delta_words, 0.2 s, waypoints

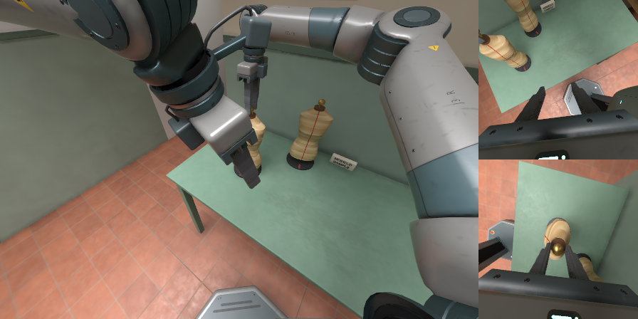R 46 314 591, 0 100 0, 53 0 85, 37. L 3 238 213, 29 93 20, 57 0 -82, 68. Base. Camera 666, 0 71 70, 100 0 0

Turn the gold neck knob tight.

R near 1 ccw 37 L right 0 B500500500
